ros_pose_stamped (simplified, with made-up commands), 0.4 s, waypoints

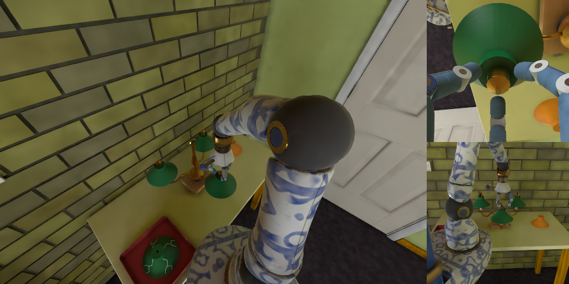R 410 -13 233, 0 0 -100, 100 -7 0, 40, tips 0 -28 146, 24 14 146, -24 14 147. Base. Camera 19 129 813, 69 -19 -70, -27 -96 0
pose: {position: {x: 0.4104, y: -0.0125, z: 0.2332}, orientation: {x: 0.733, y: 0.680, z: 0.000, w: 0.000}}
gripper: {position: 0.0401}
thumb: {thumb_x: 0.0000, thumb_y: -0.0279, thumb_z: 0.1463}
index: {index_x: 0.0245, index_y: 0.0137, index_z: 0.1461}
middle: {middle_x: -0.0244, middle_y: 0.0140, middle_z: 0.1467}
base: {forward: 0.0000, left: 0.0000, turn_left: 0.000}

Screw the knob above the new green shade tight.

pose: {position: {x: 0.4102, y: -0.0121, z: 0.2331}, orientation: {x: 0.731, y: 0.682, z: 0.000, w: 0.000}}
gripper: {position: 0.0294}
thumb: {thumb_x: 0.0000, thumb_y: -0.0199, thumb_z: 0.1463}
index: {index_x: 0.0185, index_y: 0.0108, index_z: 0.1461}
middle: {middle_x: -0.0174, middle_y: 0.0100, middle_z: 0.1467}
base: {forward: 0.0007, left: 0.0001, turn_left: 0.000}
